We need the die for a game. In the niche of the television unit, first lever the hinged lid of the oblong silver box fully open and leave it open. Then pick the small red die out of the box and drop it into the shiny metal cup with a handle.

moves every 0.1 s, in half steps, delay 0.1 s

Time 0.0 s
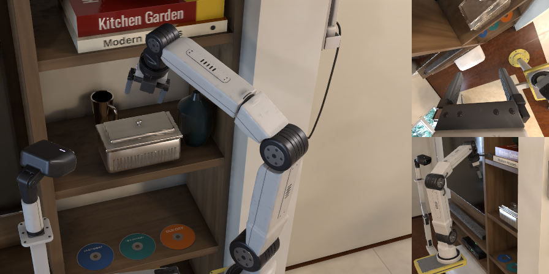C538 R471729580476593529596526496068

hold
R499506504499502503500
R497516511499504509500
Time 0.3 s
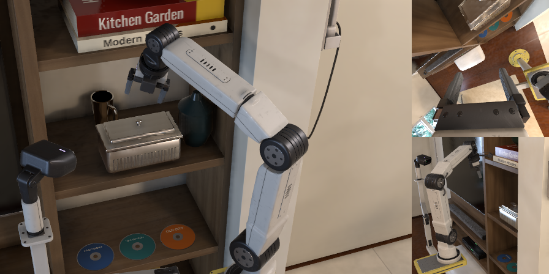C538 R471730580476593529596527496068

R495534525499510515500
R491554538498518521500
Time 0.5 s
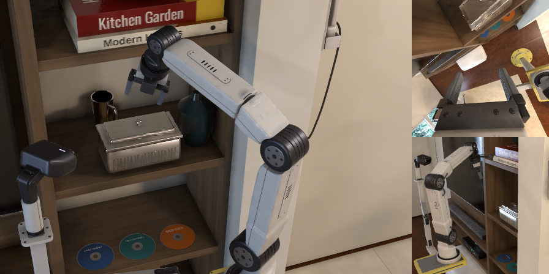C538 R471733583471591529594532493068

R490568549502524525500
R492576553506526525500
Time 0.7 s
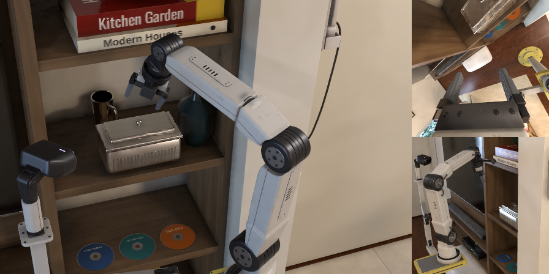C538 R470740588466589532590540485068

R492578555508528525500
R494578554510528524500
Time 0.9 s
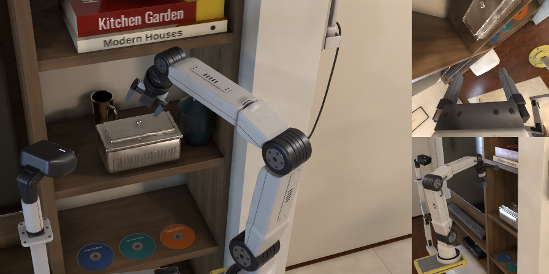C538 R469746592462586536586546479068

R496580554510528526500
R497580551510528526500
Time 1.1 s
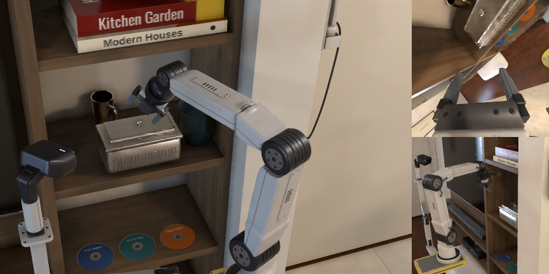C538 R468757599458579544577557471068

R497580551509526529500
R497580551509524529500
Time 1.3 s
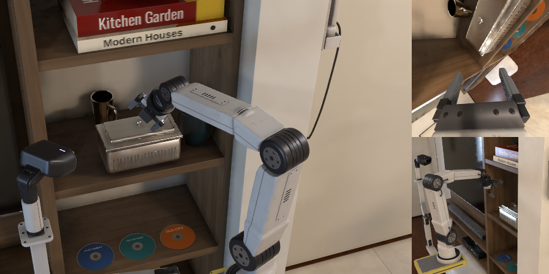C538 R468765605455573551568565466068

R499580551509524529500
R501580548512524530500
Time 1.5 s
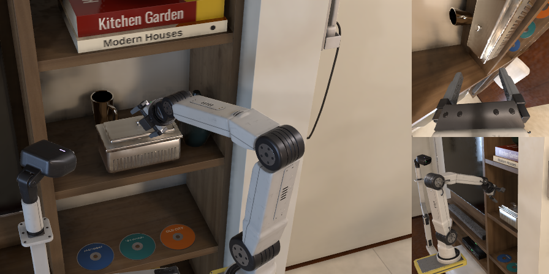C538 R468772609453569556560571463068

R501578548512522530500
R501578548510520530500
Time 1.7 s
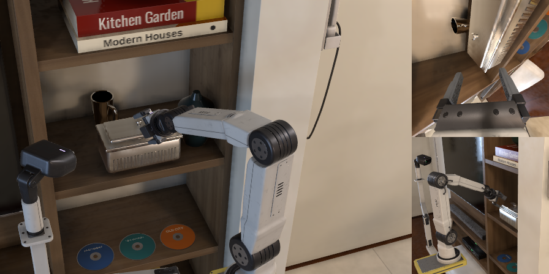C538 R468782615451559564545580461068

R503566541509516527500
R504550532509512520500
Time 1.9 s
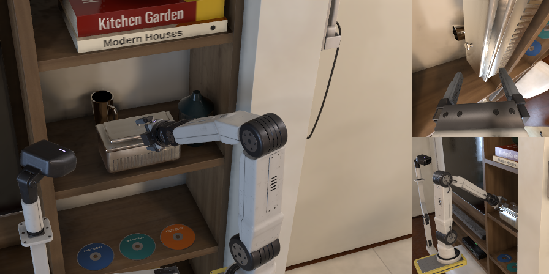C538 R468790620449552568535585461068

R502532520506508513500
R500518513502504508500
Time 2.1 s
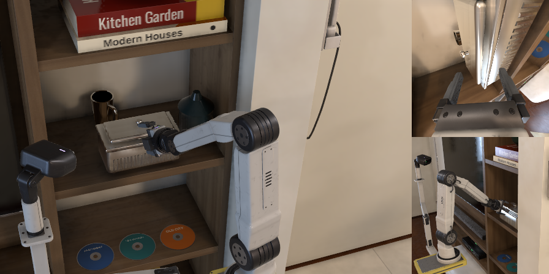C538 R468793622449548571530587462068

R499508504
hold
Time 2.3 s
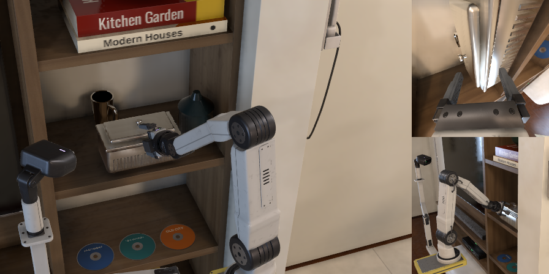C538 R468795623448547571527588462068

R500500500
hold
R500500500500502500500
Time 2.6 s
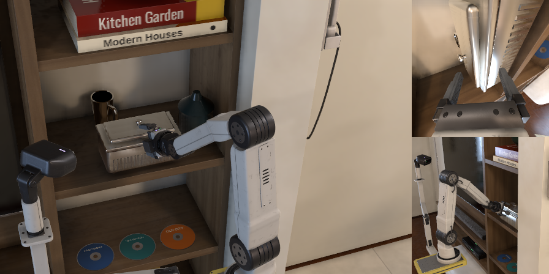C538 R468795623448547571527588462068

hold
hold
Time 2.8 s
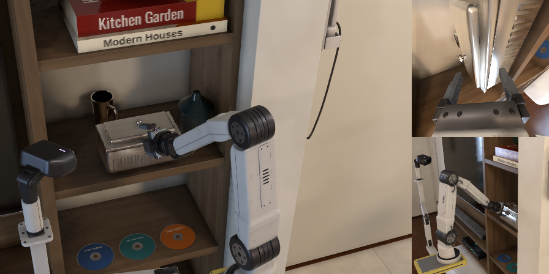C538 R468795623449547572527588462068

hold
R496500508
R490500516
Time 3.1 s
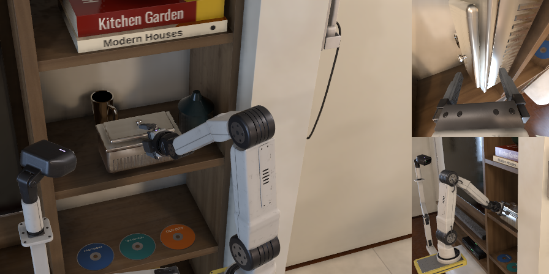C538 R468795623449547572527588462068

R489500518
R492498513
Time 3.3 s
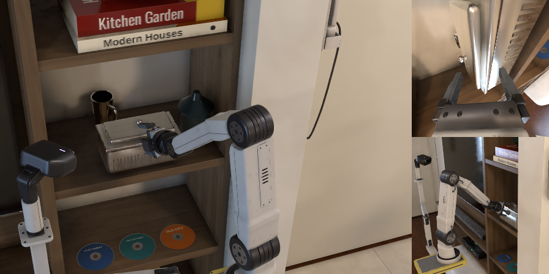C538 R467795625449547572527588462068

R496492508
R497486505
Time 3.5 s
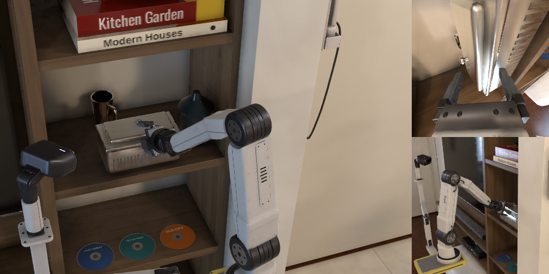C538 R466795626449547572527588462068

R498478507
R497472509
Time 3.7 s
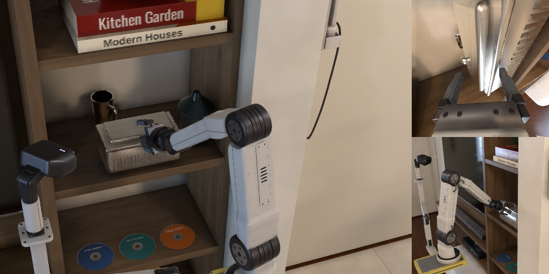C538 R466793626449547572527588461068

R494464514
R492460521
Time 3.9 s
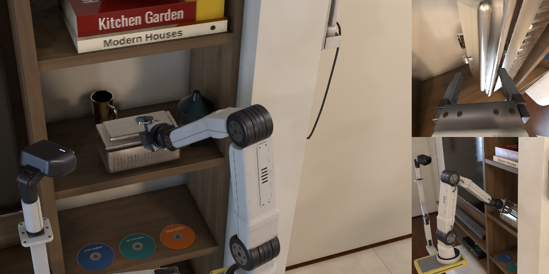C538 R466791627449547572527588461068

R490454528502502499500
R488450535
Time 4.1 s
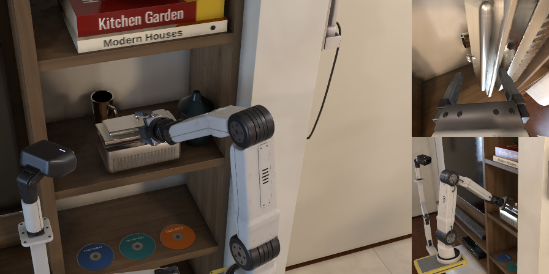C538 R465786630449547572527588461068

R483446539501502502500
R484446543501502502500
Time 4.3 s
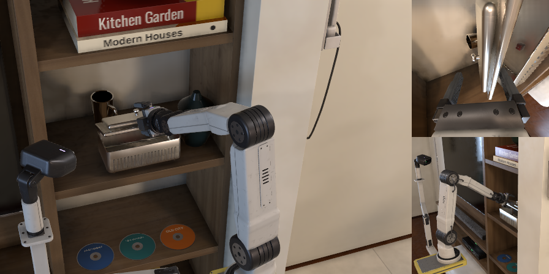C538 R463780633450547573527588462068

R482448548503502501500
R483456552503502501500
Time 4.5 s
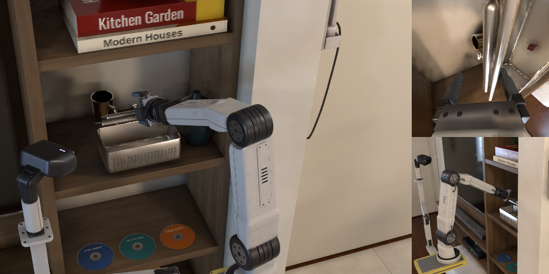C538 R461774638450546573526589462068

R481466552
R483476552501502502500
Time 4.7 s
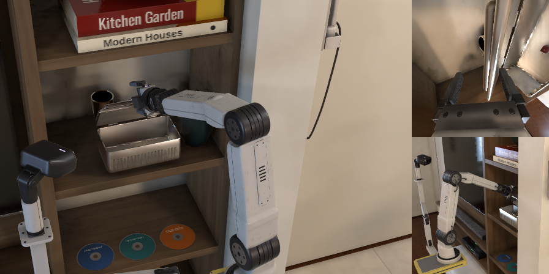C538 R460771642451546574526589462068

R485484545500502500500
R486490540500502500500
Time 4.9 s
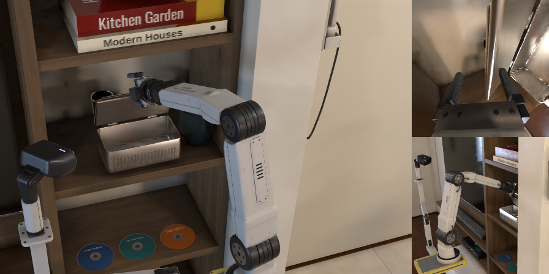C538 R457768649451546574525589462068

R488494533
R488498529
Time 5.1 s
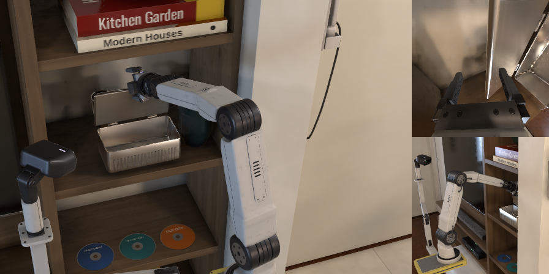C538 R456767652452546575525589462068

R491498526
R494502521500502500500
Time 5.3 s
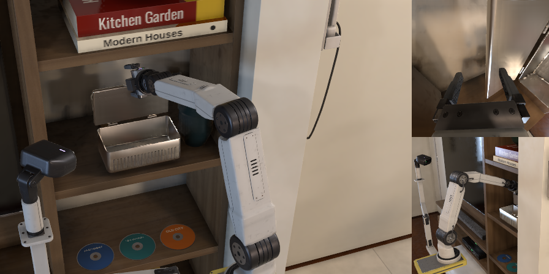C538 R455767656452546575525589461068

R499506504496502499500
R506512486489502497500
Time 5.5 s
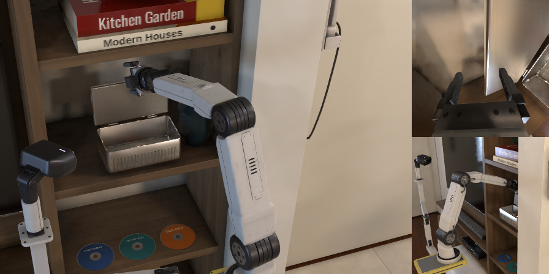C538 R454767657452546575525589461068

R512520467479502494500
R517530455470504491500
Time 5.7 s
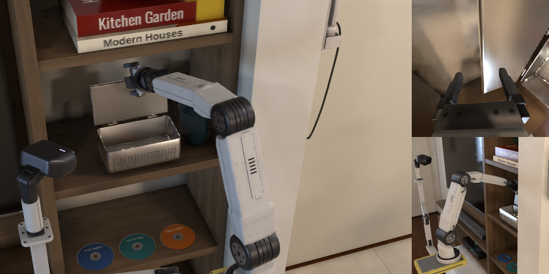C538 R455768656453549574525587458068

R518538452465506490500
R519540454463508489500
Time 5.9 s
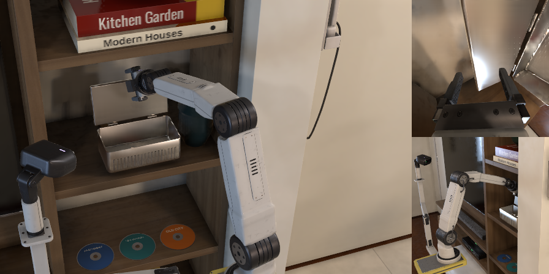C538 R457772650457560567527580446068

R518544457463508489500
R516544459465508488500
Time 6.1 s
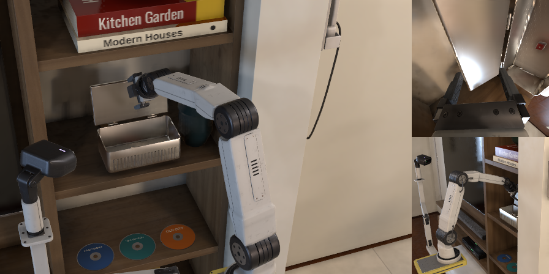C538 R459776645461571559529570435068

R516546464467508488500
R513542469469508487500
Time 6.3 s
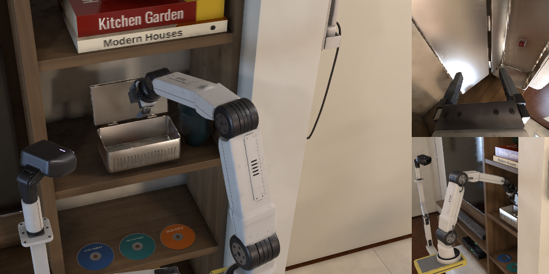C538 R461781641466579551530560426068

R509534476475506489500
R507522483483504493500
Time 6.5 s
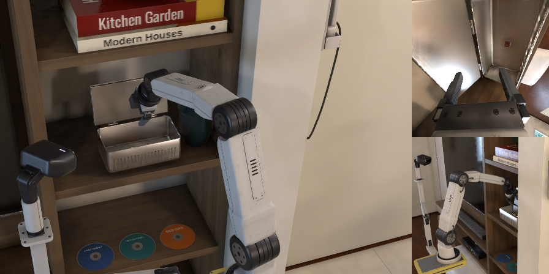C538 R462785638471586543530551419068

R506514492490502495500
R503508497495502497500
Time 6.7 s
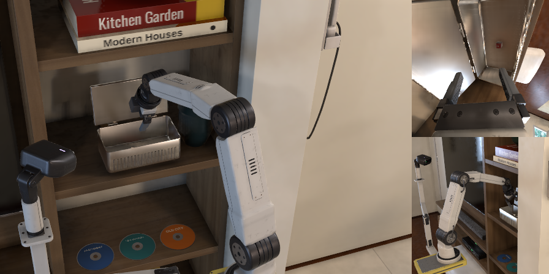C538 R463787637474588539530546416068

hold
hold
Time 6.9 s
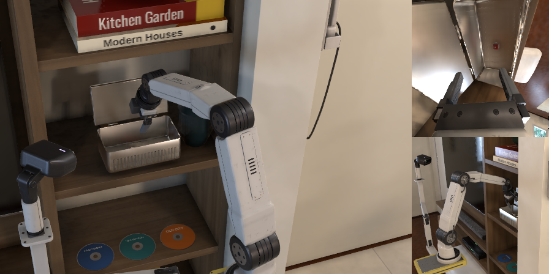C538 R463788636475589538530544416068

R500508500495500497469
R500518500489500493500
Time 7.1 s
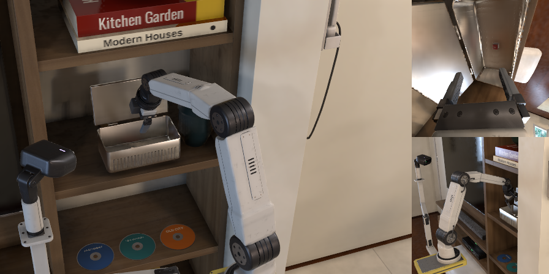C538 R463788636475589538530544415064

R499532503482502489500
R499544504477502486500
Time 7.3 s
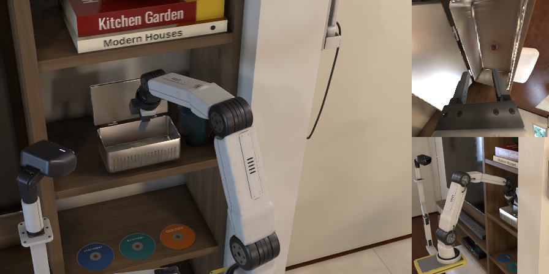C538 R463790636478592533531539413037

R499552504474502483500
R501554504473502481500
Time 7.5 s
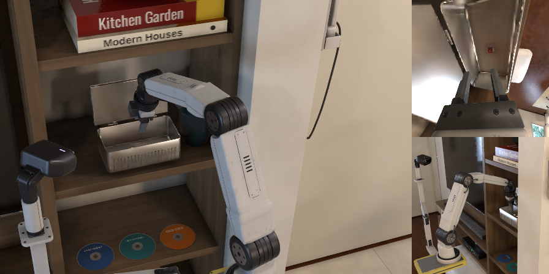C538 R463795637483595525532529410037

R501562502476502485500
R501570502482502489500
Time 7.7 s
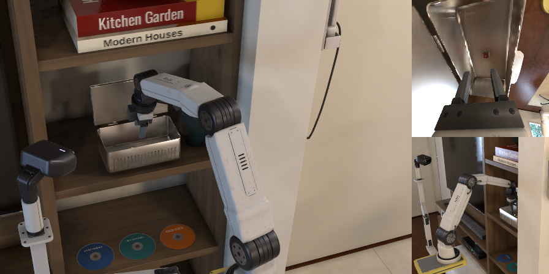C538 R463801637490598516533518407037

R501568502490500495500
R500558500495500497500
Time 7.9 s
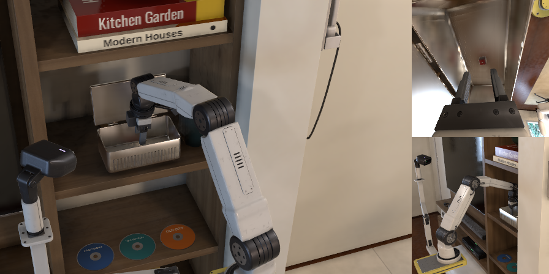C538 R463809638494599510533511406037

R500544500
R498530501
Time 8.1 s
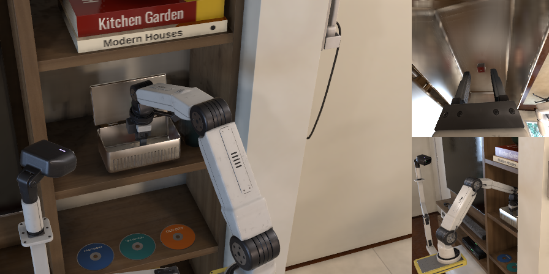C538 R463813638494599509533510406037

R500516500
hold
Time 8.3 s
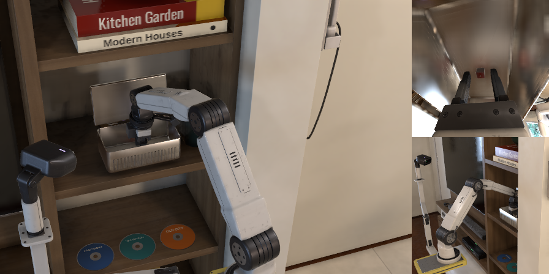C538 R463817638494599509533510406037

hold
hold
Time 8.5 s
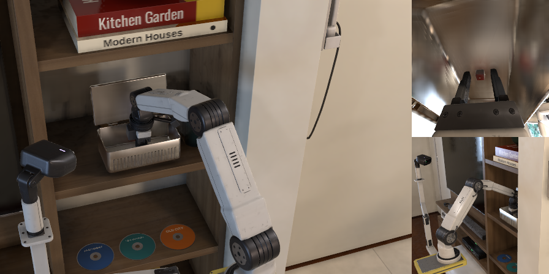C538 R463817638494599509533510406037

R500500500500500500463
hold
hold
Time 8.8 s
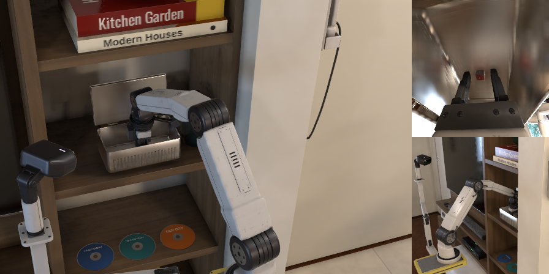C538 R463817638494599509533510406020

hold
hold
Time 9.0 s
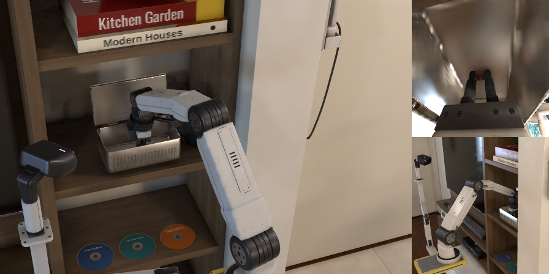C538 R463817638494599509533510406015

hold
R495488504505496503500
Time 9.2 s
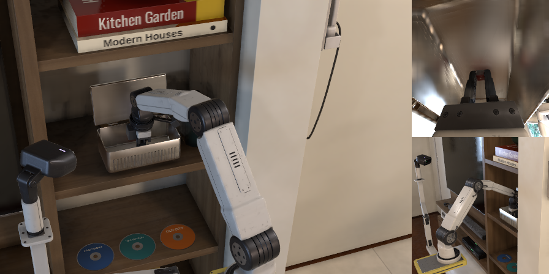C538 R463817638494599509533510406015

R492474507510492505500
R487456512518488509500
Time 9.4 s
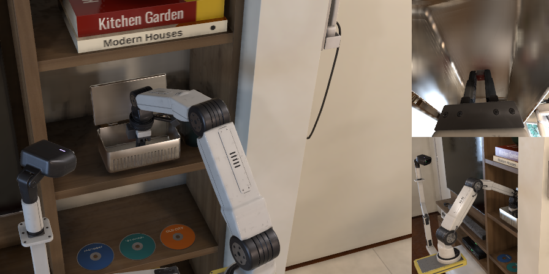C538 R462815638492599512536514408015

R484444516523486512500
R481436514527482512500
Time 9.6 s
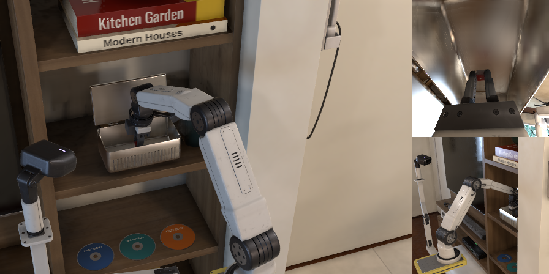C538 R460809640487597519540523411015

R481436512529480512500
R481436512530482514500
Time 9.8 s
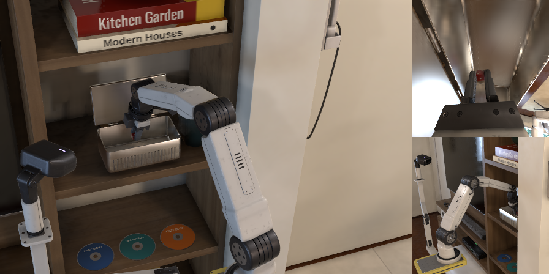C538 R459804641483595526543531415015

R482438510531482513500
R484440509531482511500
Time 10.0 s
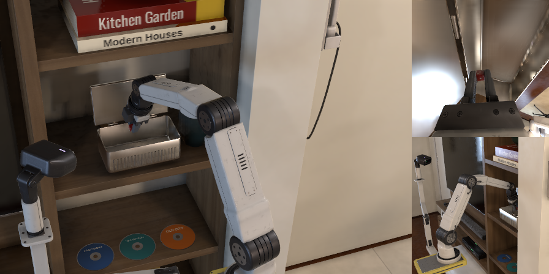C538 R457797642476591535547542422015

R483442507532482509500
R483442507532482509500
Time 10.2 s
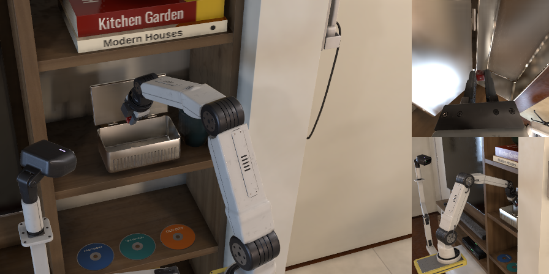C538 R455790643469584545551555433015

R483444507532482509500
R483444507532484509500
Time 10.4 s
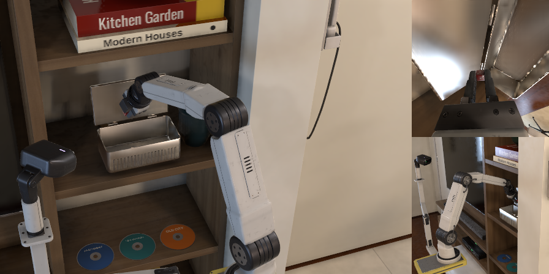C538 R454785644464579551552562441015

R483444507534484508500
R484446509535484506500
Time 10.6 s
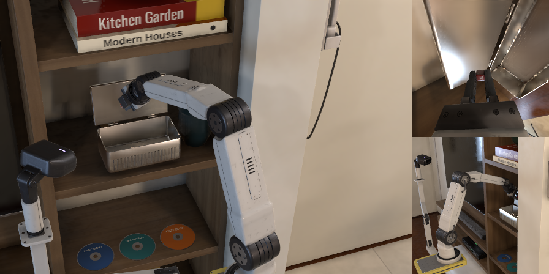C538 R452779644459571557554570452015

R483448512535486506500
R480450515535486504500
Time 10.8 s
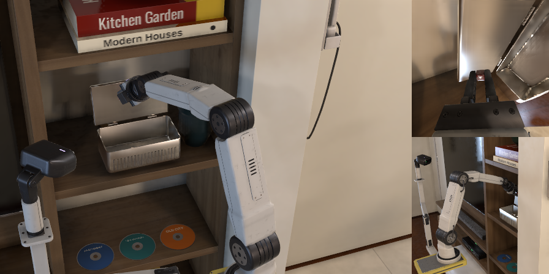C538 R450774646454562563555576465015

R479452519534486502500
R476454524535486499500
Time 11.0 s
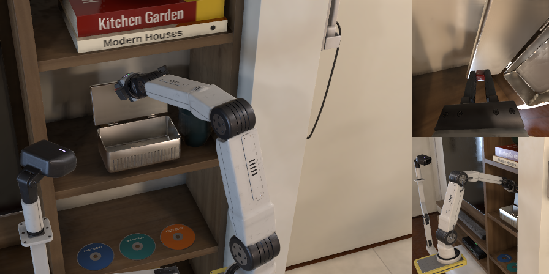C538 R447767648449551569555581481015

R474460531535488497500
R469466541534488493500
